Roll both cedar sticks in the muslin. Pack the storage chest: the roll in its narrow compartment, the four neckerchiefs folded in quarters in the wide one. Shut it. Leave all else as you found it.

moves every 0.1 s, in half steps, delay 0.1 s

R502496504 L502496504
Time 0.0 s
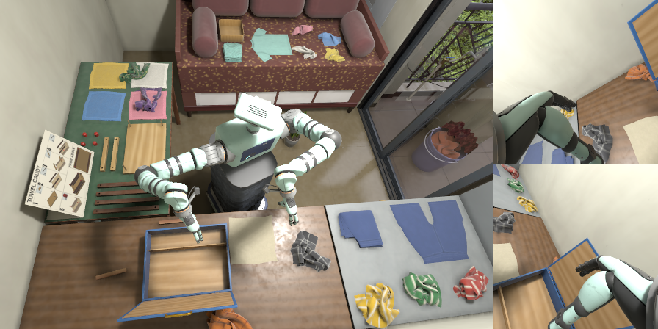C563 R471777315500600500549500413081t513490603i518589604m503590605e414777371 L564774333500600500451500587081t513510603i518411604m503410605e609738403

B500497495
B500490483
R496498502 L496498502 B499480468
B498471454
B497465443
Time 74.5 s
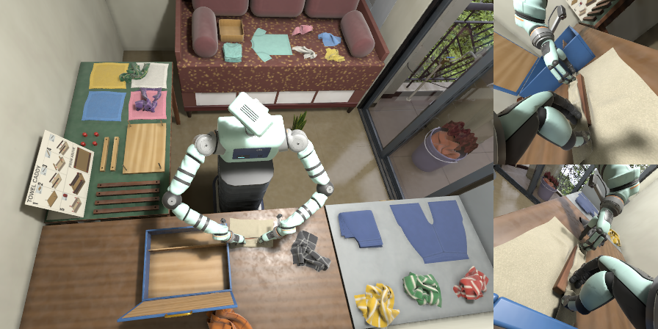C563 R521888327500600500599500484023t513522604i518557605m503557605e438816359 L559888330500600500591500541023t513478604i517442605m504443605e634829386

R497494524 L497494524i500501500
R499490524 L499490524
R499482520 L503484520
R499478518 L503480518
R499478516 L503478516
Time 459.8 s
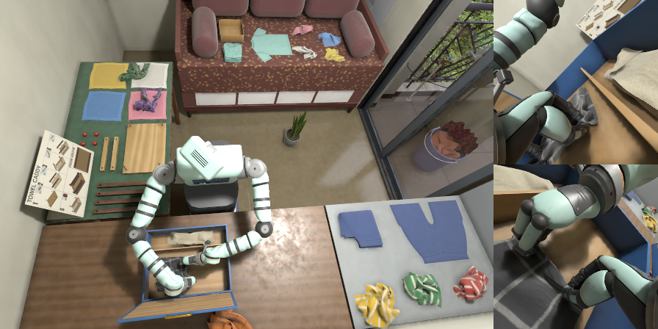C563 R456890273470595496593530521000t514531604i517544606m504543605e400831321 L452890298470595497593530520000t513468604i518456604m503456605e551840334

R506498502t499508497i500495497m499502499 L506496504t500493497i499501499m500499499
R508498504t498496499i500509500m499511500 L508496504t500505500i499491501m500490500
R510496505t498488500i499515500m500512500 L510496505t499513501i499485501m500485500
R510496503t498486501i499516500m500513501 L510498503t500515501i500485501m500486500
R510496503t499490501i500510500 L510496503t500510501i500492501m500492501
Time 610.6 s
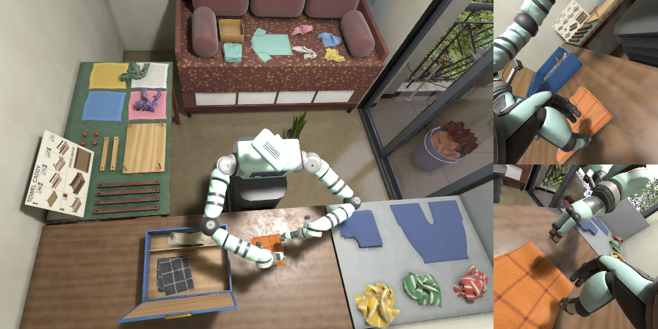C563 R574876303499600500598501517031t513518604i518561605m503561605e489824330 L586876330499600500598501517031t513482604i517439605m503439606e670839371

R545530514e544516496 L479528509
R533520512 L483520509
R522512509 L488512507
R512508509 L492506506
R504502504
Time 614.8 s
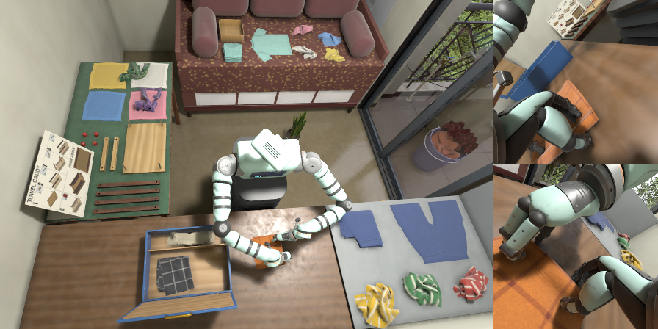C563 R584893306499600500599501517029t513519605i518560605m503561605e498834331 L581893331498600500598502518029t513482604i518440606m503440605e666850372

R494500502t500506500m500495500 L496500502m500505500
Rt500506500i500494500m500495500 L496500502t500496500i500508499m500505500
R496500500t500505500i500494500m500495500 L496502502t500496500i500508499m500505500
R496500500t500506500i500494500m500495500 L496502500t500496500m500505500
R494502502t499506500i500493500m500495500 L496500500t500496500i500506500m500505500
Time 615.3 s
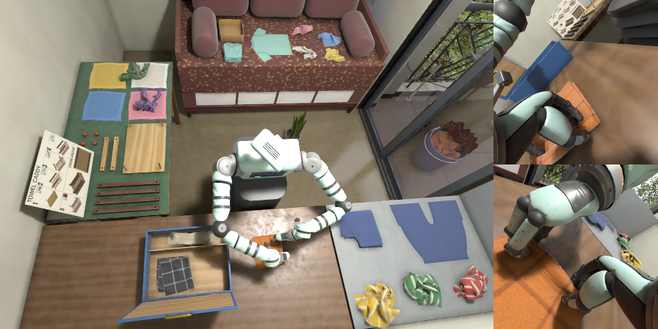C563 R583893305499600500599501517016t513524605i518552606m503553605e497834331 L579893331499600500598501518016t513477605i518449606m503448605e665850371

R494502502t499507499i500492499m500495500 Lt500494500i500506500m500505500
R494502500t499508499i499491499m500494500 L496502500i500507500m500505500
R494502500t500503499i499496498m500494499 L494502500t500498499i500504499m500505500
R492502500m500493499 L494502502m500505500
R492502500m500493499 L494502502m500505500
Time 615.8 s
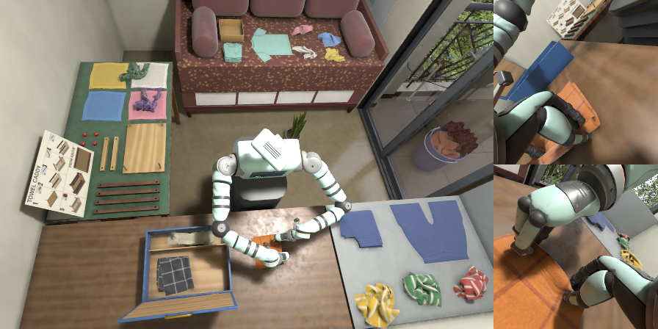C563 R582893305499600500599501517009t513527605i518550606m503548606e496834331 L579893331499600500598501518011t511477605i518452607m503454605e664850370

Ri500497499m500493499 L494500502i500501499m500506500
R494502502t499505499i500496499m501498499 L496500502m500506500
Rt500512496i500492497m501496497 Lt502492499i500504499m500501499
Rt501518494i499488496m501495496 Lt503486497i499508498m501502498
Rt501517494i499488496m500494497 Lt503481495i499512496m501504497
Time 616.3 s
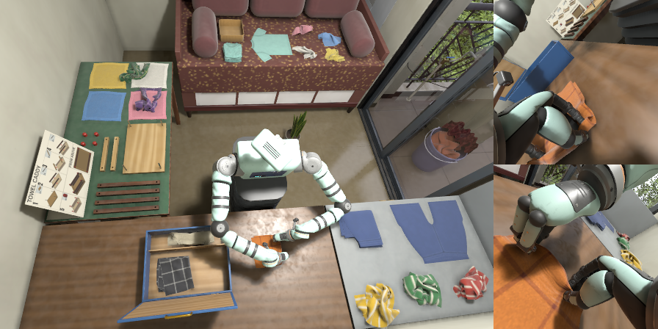C563 R581893305499600500599501517001t514532604i518547605m504545605e495834331 L578893331499600500598501517004t512474604i518456605m503459605e664850370

Lt503482494
Li499509496m500506497
Li499509496
R498498500t501514495m501494497 L498498500
R496488500 L496488500
R494474502 L494474500498502500500t502484494m501507497
R490456501 L490456499
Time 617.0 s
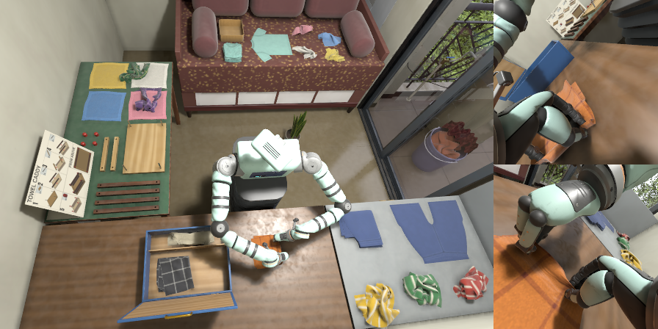C563 R581893305499600500599501517000t513533604i517546605m504544605e495834331 L578892331499600500598501517000t512472604i518459604m503459605e664850369

R486444499 L486444499
R482442497 L482442497t502483494
R480442497 L478444495
R478442495 L476444493
R478444493 L476444493i499509496
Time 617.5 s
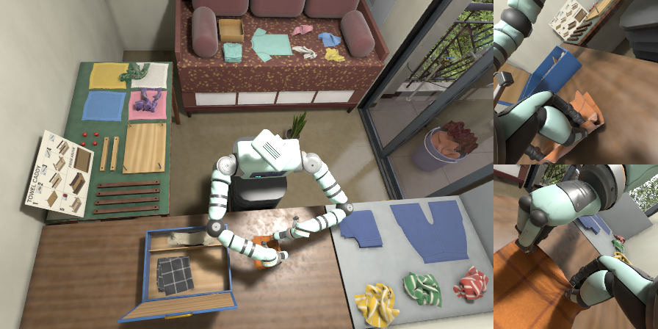C563 R577879304499600499599501517000t513533604i517546605m504544605e490826330 L574879329499600499599501517000t512472604i518460604m504459606e662842364

R478444493 L476444493
R476444495e486468501 L476444493
R476444491e486468501 L474444493i497507497
R477446489e490474501 L474446491500502502500
R475446487502502500500 L477448487
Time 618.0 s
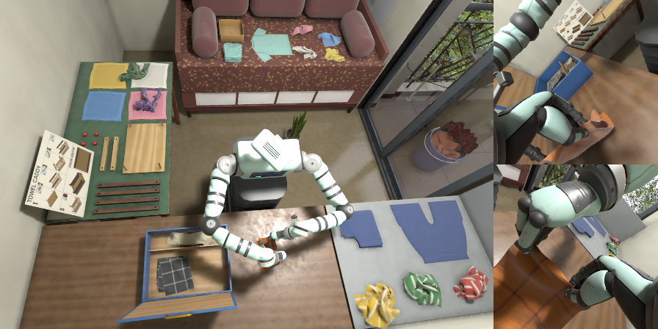C563 R570863301499600500599501517000t513533604i517546605m504544605e484816330 L566863326499600499599501516000t512472604i519460604m504458606e656831355

R475446485 L477446485500502500500i498508496
R475448487500502500500 L475446485
R475446487 L475446485
R475446487500502500500 L477448487500502500500
R475448485 L477448487
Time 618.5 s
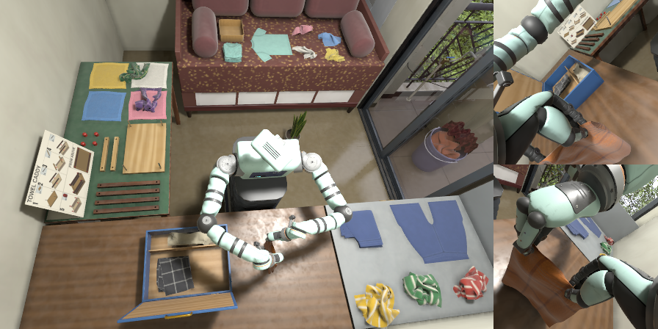C563 R563848297500600500599500515000t513533604i517546605m504544605e480809331 L560848322499600500599501515000t512472604i519461604m504458606e648821349

R475448485500502500500 L477448485498502502500
R475448485 L477448485
R475446485500502500500 L477446487500502500500
R475446485 L475446487500502500500
R475448487500502502500 L477448485
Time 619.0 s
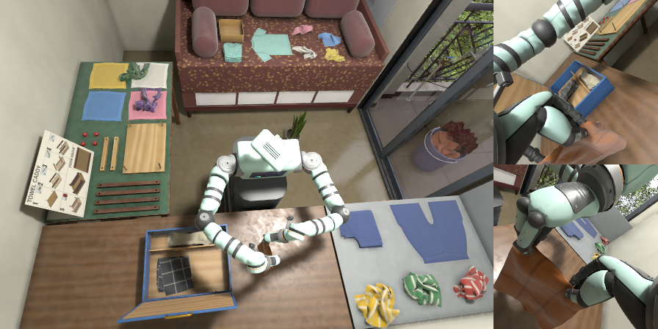C563 R557836292500600500599500513000t513533604i517546605m504544605e479803332 L554836317499600500599501513000t512472604i519460604m504458606e641814346

R477448487 L479448487
R481454489498502500500 L481456489498502500500
R484466491 L484466491
R488476493 L490474495
R494482498 L494482498500500502500
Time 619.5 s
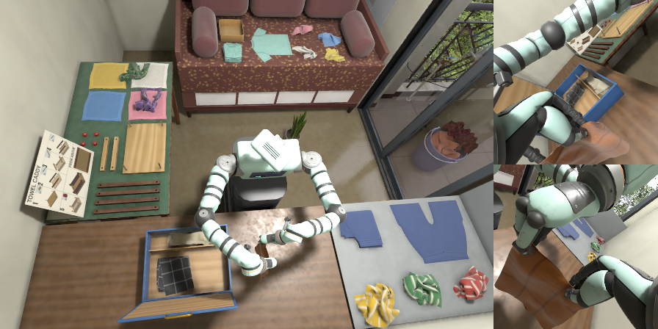C563 R551824288500600500599500512000t513533604i517546605m504544605e479798333 L548824313499600500599501511000t512472604i519460604m504458606e633806344

L498490500
hold
hold
hold
R500496502
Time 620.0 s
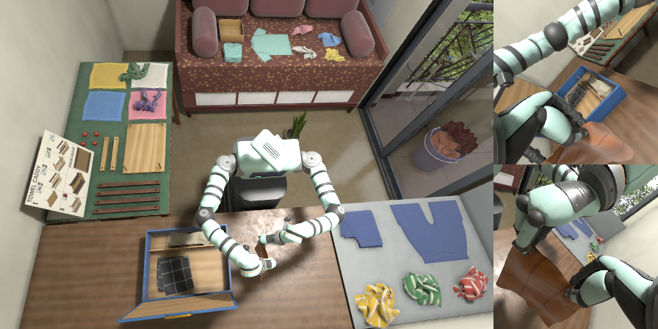C563 R550822287500600500599500512000t513533604i517546605m504544605e480797333 L547822313498600500599502511000t512472604i519460604m504458606e631804344

L504498504
hold
hold
hold
hold
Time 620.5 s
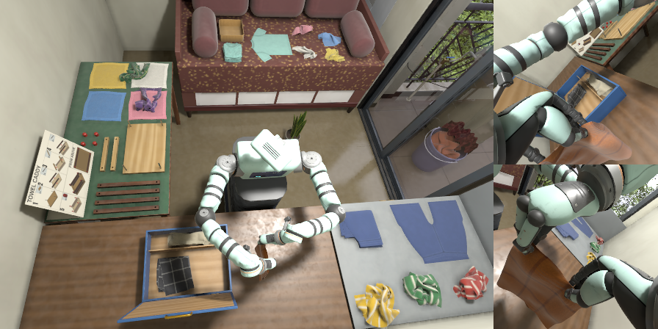C563 R550822287500600500599500512000t513533604i517546605m504544605e480797333 L547822313498600500599502511000t512472604i519460604m504458606e632805344

hold
hold
hold
hold
hold
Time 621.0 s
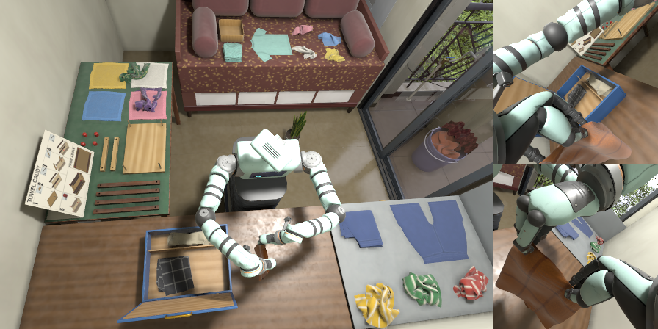C563 R550822287500600500599500512000t513533604i517546605m504544605e480797333 L547822313498600500599502511000t512472604i519460604m504458606e632805344

hold
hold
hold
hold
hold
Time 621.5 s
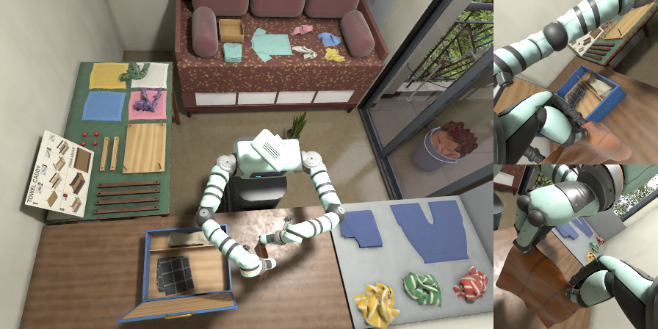C563 R550822287500600500599500512000t513533604i517546605m504544605e480797333 L547822313498600500599502511000t512472604i519460604m504458606e632805344

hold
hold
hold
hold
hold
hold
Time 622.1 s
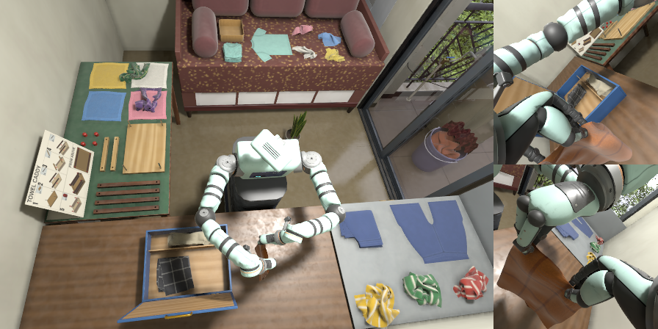C563 R550822287500600500599500512000t513533604i517546605m504544605e480797333 L547822313498600500599502511000t512472604i519460604m504458606e632805344

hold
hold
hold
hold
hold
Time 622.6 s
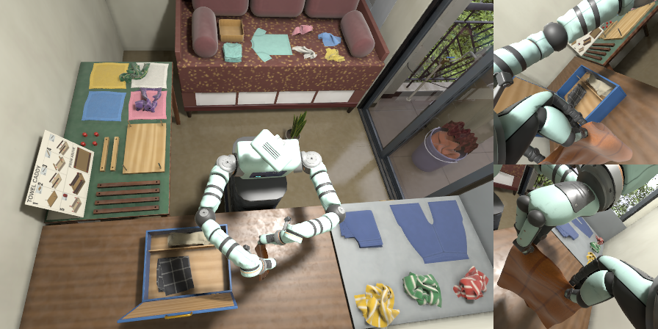C563 R550822287500600500599500512000t513533604i517546605m504544605e480797333 L547822313498600500599502511000t512472604i519460604m504458606e632805344

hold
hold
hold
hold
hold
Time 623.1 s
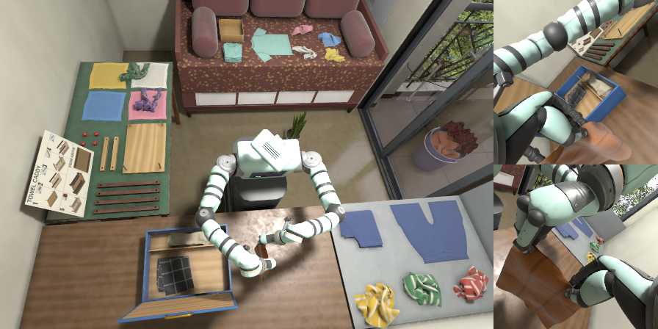C563 R550822287500600500599500512000t513533604i517546605m504544605e480797333 L547822313498600500599502511000t512472604i519460604m504458606e632805344

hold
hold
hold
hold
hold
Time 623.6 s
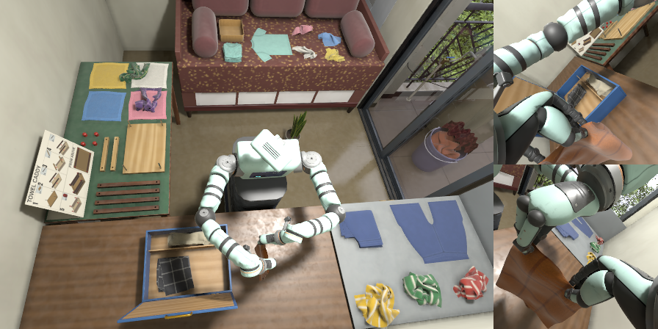C563 R550822287500600500599500512000t513533604i517546605m504544605e480797333 L547822313498600500599502511000t512472604i519460604m504458606e632805344

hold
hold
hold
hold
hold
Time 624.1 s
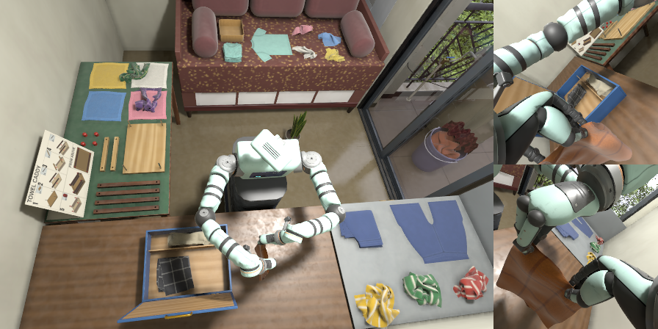C563 R550822287500600500599500512000t513533604i517546605m504544605e480797333 L547822313498600500599502511000t512472604i519460604m504458606e632805344

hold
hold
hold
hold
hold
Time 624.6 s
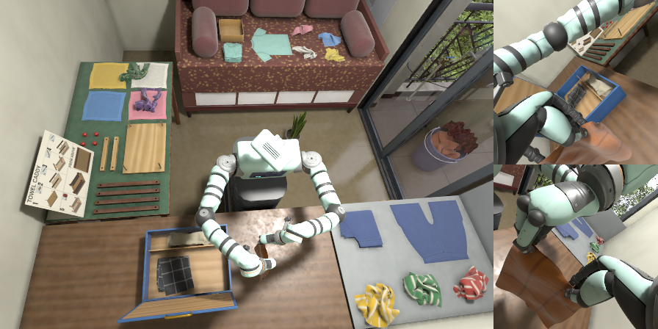C563 R550822287500600500599500512000t513533604i517546605m504544605e480797333 L547822313498600500599502511000t512472604i519460604m504458606e632805344

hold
B500499500
B501491500
B501478500
L492498500500500498500 B502465500
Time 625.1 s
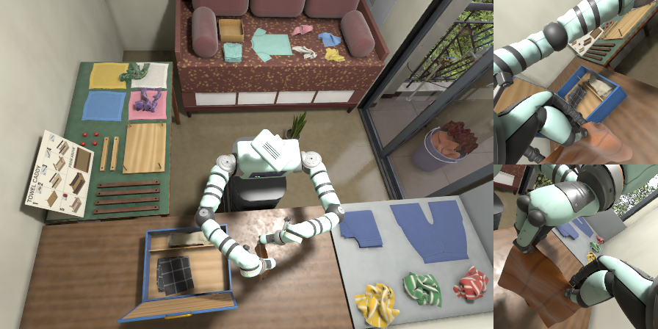C563 R549821287499600500599501512000t513533604i517546605m504544605e478797333 L546821312497600500599503511000t512472604i519460604m504458606e630805344

L484498501 B503454500
B504446500
Li497508497 B504442500
B503443500
B503448500
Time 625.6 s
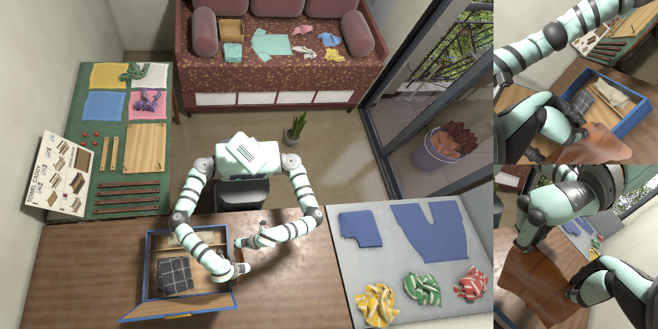C563 R519822282500600500599500512000t513533604i517547605m504545605e453797329 L517822307499600500599501511000t512472604i518460605m504458606e604804339

Lt503482494i499509496m500508496 B503455500
Rt501514494i499489495 Li500509496 B502467500
Rm500493497 Lm500508496 B501480499
hold
hold
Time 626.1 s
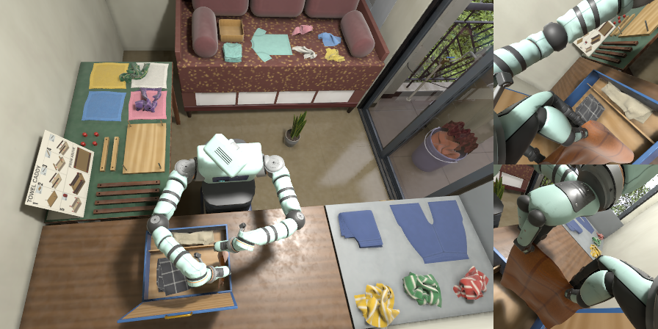C563 R500822279500600500599500512000t513533604i516546605m504544606e432797325 L498822304499600500599501511000t512472604i517460605m505459606e584804336

hold
hold
hold
hold
hold
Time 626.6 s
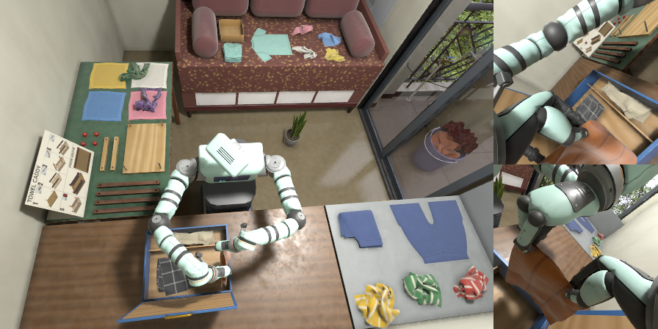C563 R501822279500600500599500512000t513533604i516546605m504544606e431797325 L499822304499600500599501511000t512472604i517460605m505459606e583804336

hold
hold
R500498504 L500498502
R488500501 L490500501
R476502501e490516499 L478502501
